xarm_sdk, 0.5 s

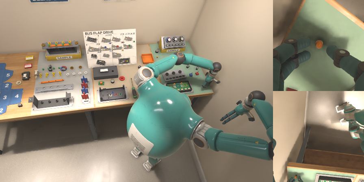R 291 -300 245, 0 0 -100, -93 36 0, 126, tips 0 -75 146, 12 74 147, -12 74 147. L 564 -13 28, 6 -4 -100, -100 4 -6, 23, tips 0 21 145, 12 -20 147, -12 -20 147. Base. Camera -530 -185 1217, 43 35 -83, 72 -68 8
right.set_servo_cartesian([290.6, -300.5, 245.2, 179.9, -0.2, -111.2])
right.set_gripper_position(850)
right.move_thumb(0.0, -74.9, 145.6)
right.move_index(11.5, 73.6, 146.7)
right.move_middle(-11.5, 73.6, 146.7)
left.set_servo_cartesian([563.5, -13.4, 27.8, -176.4, -1.9, -92.6])
left.set_gripper_position(156)
left.move_thumb(0.0, 20.6, 145.4)
left.move_index(11.5, -19.6, 146.8)
left.move_middle(-11.5, -19.6, 146.9)
base.move(0.0, 0.0, 0.0)

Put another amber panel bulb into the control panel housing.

right.set_servo_cartesian([290.5, -300.7, 244.8, 179.9, -0.2, -111.2])
left.set_servo_cartesian([563.5, -13.8, 19.8, -176.4, -1.9, -92.6])
left.set_gripper_position(90)
left.move_thumb(0.0, 15.6, 145.4)
left.move_index(11.5, -14.6, 146.8)
left.move_middle(-11.5, -13.6, 146.9)
